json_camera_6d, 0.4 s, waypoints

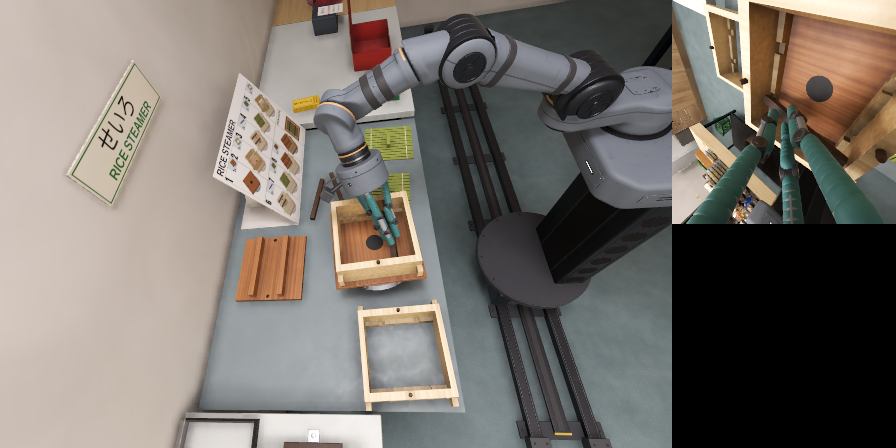R 126 27 726, 42 81 42, -71 1 70, 17. Base. Camera 813, -16 -50 -85
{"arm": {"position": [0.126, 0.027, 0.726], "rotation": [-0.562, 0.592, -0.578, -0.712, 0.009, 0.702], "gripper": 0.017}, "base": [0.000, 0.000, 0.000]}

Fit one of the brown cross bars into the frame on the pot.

{"arm": {"position": [0.128, 0.032, 0.742], "rotation": [-0.588, 0.460, -0.665, -0.693, 0.136, 0.708], "gripper": 0.009}, "base": [0.000, 0.000, 0.000]}
